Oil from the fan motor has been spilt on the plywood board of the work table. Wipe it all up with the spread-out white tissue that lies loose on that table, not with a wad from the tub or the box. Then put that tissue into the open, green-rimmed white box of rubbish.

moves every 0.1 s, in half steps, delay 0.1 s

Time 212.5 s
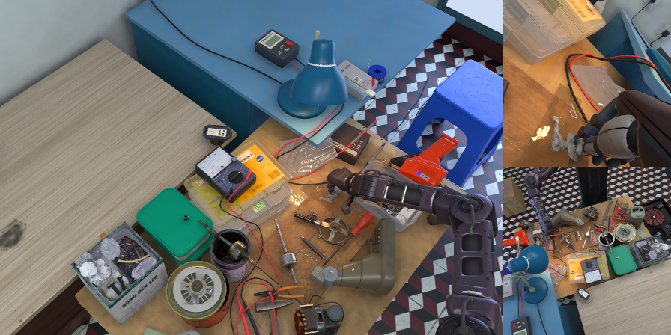C556 R572803433505599511439495579000t512539605i519543606m503542607r490539602l477540592e627726370

R476498502e480502506
R479498493
R484500485
R490500479
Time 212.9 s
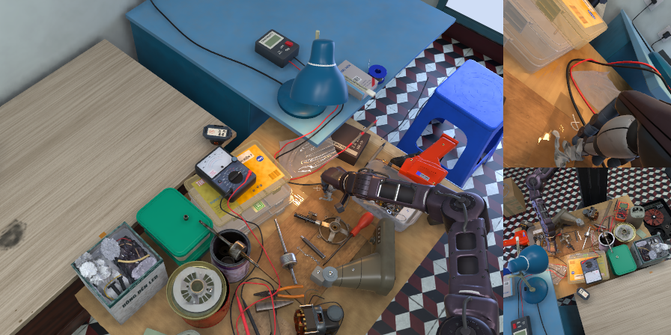C556 R568803433505599511439495579000t512539605i519543606m503542607r490539602l477540592e623726372

R500498477
R505498477
R515498481
R521500490
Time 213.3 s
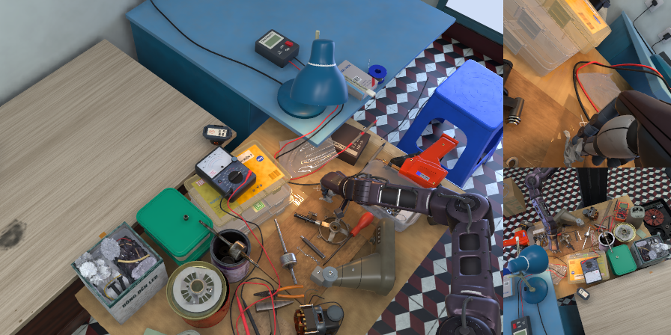C556 R568803429505599511439495579000t512539605i519543606m503542607r490539602l477540592e625726371

R521498501
R518498507
R513498515
R506500520
